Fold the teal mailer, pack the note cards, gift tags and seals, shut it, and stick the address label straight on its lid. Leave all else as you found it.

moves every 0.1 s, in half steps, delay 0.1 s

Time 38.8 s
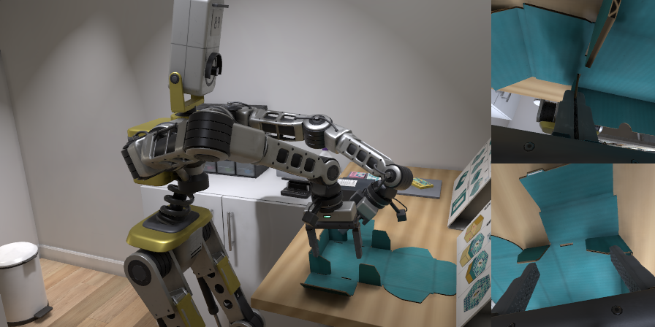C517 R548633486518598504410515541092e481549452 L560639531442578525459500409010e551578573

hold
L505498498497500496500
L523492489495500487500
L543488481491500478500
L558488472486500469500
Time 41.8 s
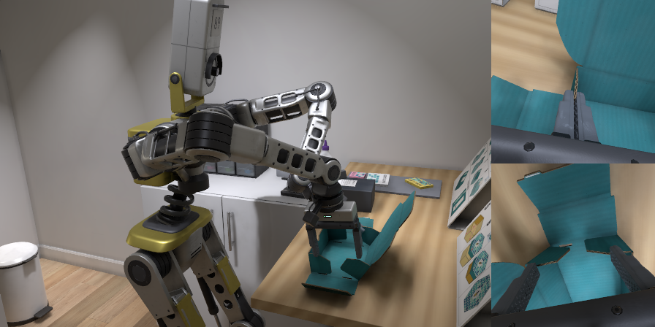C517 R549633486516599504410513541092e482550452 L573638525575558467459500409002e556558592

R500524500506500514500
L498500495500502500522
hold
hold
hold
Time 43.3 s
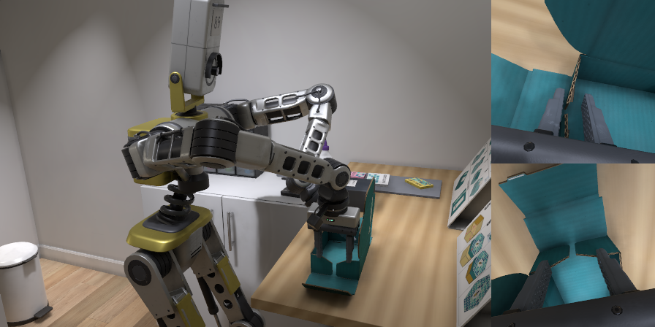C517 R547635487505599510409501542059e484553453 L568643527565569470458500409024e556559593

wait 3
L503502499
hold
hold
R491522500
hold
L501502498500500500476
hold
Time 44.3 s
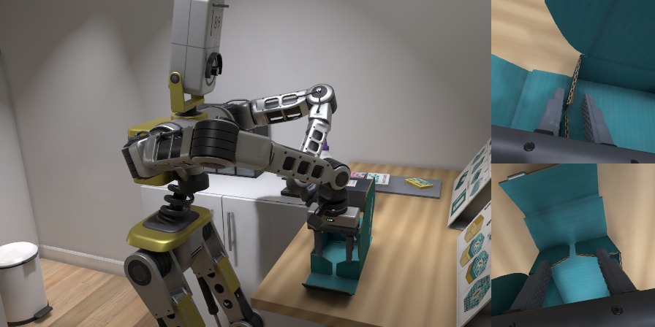C517 R547635487505599510409501542059e484553453 L569644527565569470458500409024e556559593

hold
hold
hold
R495510497 L498502499
R495496493 L499504502
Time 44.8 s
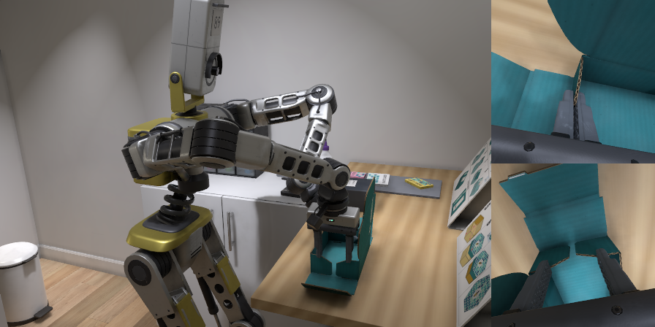C517 R547635487505599510409501542059e484553453 L569644527566569471459500409002e556559593

R494480480494476490500
R491468467489448477500
R485472457486430469500
R482486449486424469490e430496457
R481498447484424468500
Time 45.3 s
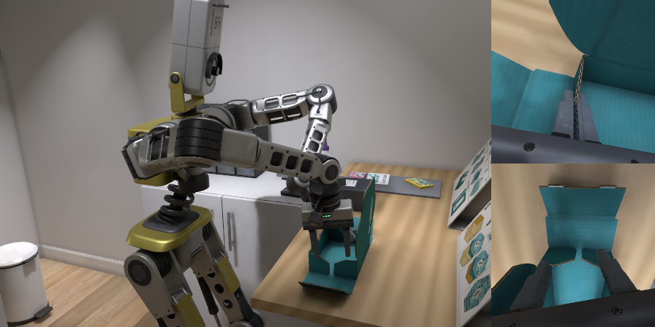C517 R544630481516599506402515511060e475551447 L569644527566569470458500409002e556559593

R481504447484424468478
R482510445484422468500
R487514445484422468480
R488518447486424469500
R490522451486426469491e435560478
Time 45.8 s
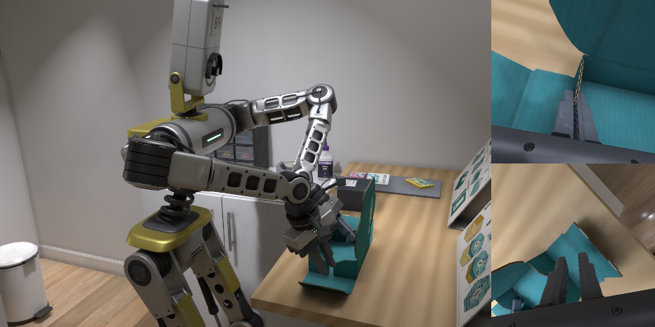C517 R539631467539591512427538443009e454558436 L569644527566569470458500409002e556559593

R492532461490444475500e451556485
R495544473494470486500
R499544488495488496500
R503538499498496499500
R508530515
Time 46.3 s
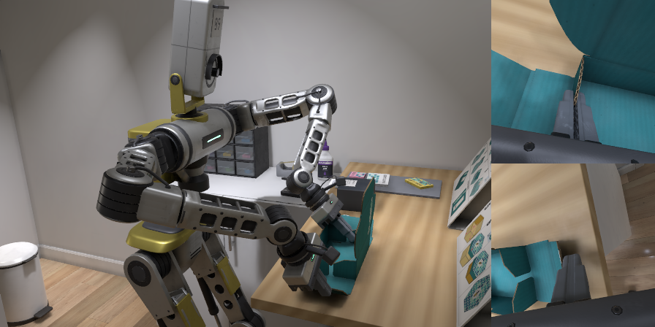C517 R537640458547585523464542417000e445569433 L569644527566569470458500409002e556559594

R513520528
R515508538
R515496538
R514480536
R513466533
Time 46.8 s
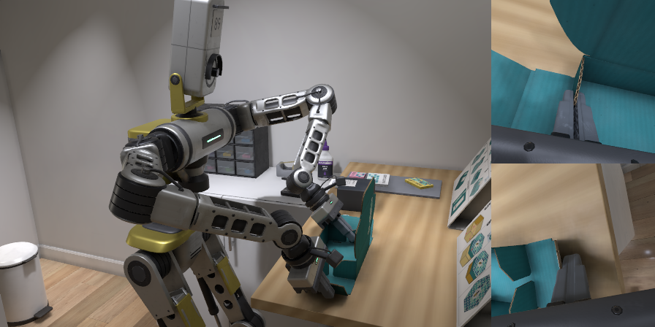C517 R541643465547585523464542417000e450570434 L569644527566569470458500409002e556559594

R514456536
R520448545
R520460545
R519472543497500501520
R519484544492500503500e545472517
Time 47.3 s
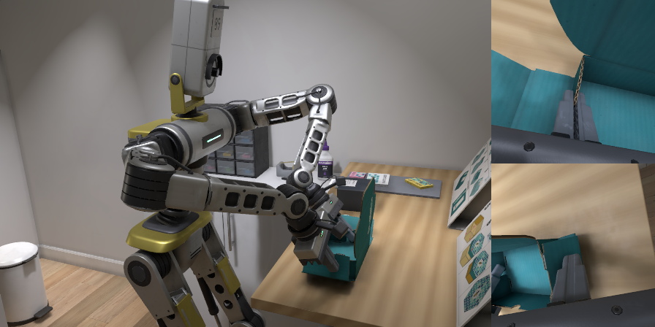C517 R545633474547585523464542417000e455565435 L569644527566569469458500409002e556559594

R520490550487500505530
R522502551480500504500
R524510547475502501500
R520522532471506495500
R514532511470506488500
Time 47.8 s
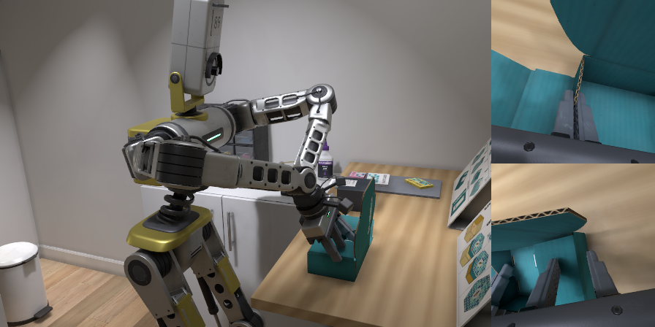C517 R550631487545589510462528412036e471558442 L569644527566569469458500409002e556559594

R508534497470506483500
R507530490471504482492
R506526487471504482500
R505524485473502482490
R505524485475502483500
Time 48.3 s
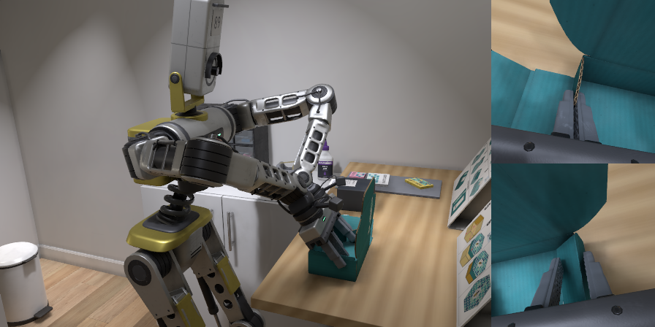C517 R553638487557581484461509408028e480561448 L569644527566569470458500409002e556559593

R505524485477502484500
R502522486483502490500
R500520487488502497487
R499518488
R501520494
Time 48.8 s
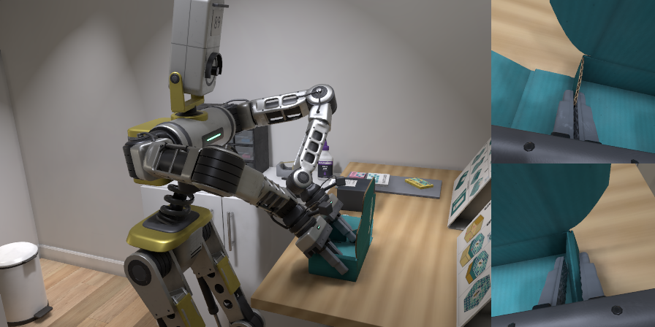C517 R554642485566569470461498408015e485566450 L569644527566569470459500409002e556559593

R500526496
R500534496
R499538497
R499544497499498506497e510514507
R501542498
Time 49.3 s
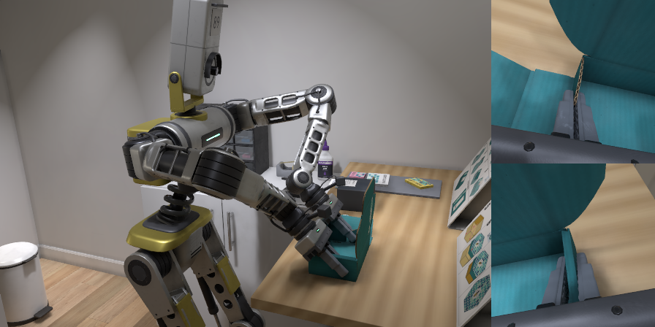C517 R554644485566568469459498409012e485568450 L569644527566569470459500409002e556559593

R501540498498498504503
hold
R502536496
R503534495
hold
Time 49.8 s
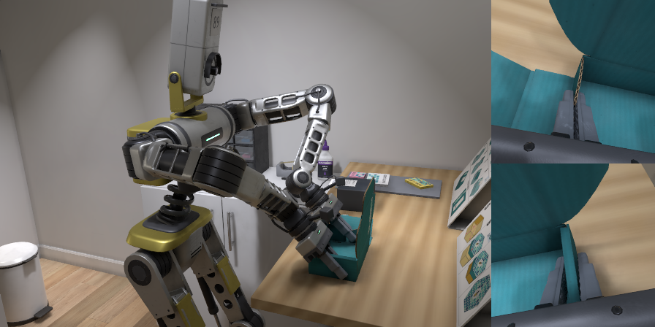C517 R553645485564571471461498408015e486566451 L569644527566569470459500409002e556559593

hold
R503518495496502494500
R500504496
R500496496
R502492496496502494494
